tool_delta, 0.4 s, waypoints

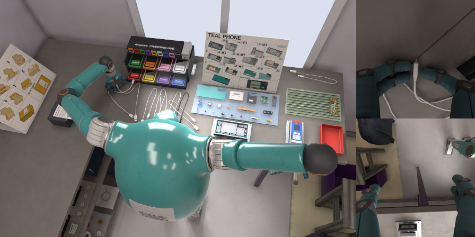R 394 1288 372, -1 100 0, -98 -1 22, 126, tips 0 -75 146, 12 74 147, -12 74 147. L -489 1348 946, 0 100 -1, 86 1 50, 16, tips 0 17 129, 12 -15 131, -12 -16 131. Base. Camera 1348, -8 88 47, 100 9 0

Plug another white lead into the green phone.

R500499500i500500500m500500500 L499501500500500500489t500494500i500505500m500505500 B500500500
